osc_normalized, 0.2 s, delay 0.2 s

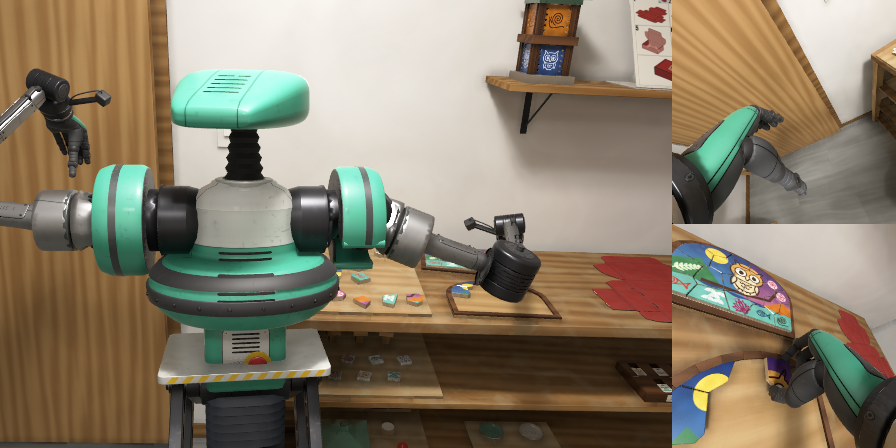R 386 -693 36, 1 0 -100, 78 -63 1, 29, tips 15 15 124, 15 75 126, 6 45 63, -10 42 56, -22 42 51. L 447 373 329, 1 0 -100, -100 0 -1, 96, tips 15 12 123, 21 -106 124, 4 -106 125, -13 -107 122, -28 -104 102. Base. Camera -942 15 681, 93 -17 -33, -16 -99 5

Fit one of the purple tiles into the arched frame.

[0.001, 0.000, -0.002, 0.000, 0.000, 0.000, 0.70, 0.002, -0.018, 0.000, 0.003, 0.013, 0.001, 0.000, 0.000, 0.000, 0.000, 0.000, 0.000, 0.000, 0.000, 0.000, 0.000, 0.000, 0.000, 0.000, 0.000, 0.000, -1.00, 0.000, 0.000, 0.000, 0.000, 0.000, 0.000, 0.000, 0.000, 0.000, 0.000, 0.000, 0.000, 0.000, 0.000, 0.000, 0.000, 0.000, 0.000]
